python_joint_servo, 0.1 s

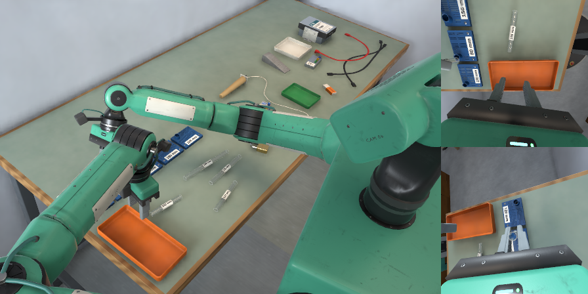R joints 58 24 -48 73 82 -91 -39, 685 -105 74, -11 52 -85, 96 -18 -23, 13. L joints 87 14 -93 98 -94 87 -28, 528 -38 105, 0 0 -100, -93 36 0, 40. Torso joints 650. Camera 143 459 900, 27 -68 -68, -89 -45 10
right.servo_j([1.008, 0.417, -0.833, 1.278, 1.437, -1.587, -0.675])
right.gripper.move(0.013)
left.servo_j([1.518, 0.247, -1.622, 1.704, -1.634, 1.510, -0.481])
left.gripper.move(0.040)
torso.move(0.650)

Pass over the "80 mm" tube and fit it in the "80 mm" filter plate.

right.servo_j([1.007, 0.419, -0.833, 1.274, 1.438, -1.587, -0.681])
right.gripper.move(0.000)
left.servo_j([1.518, 0.247, -1.622, 1.703, -1.633, 1.511, -0.482])
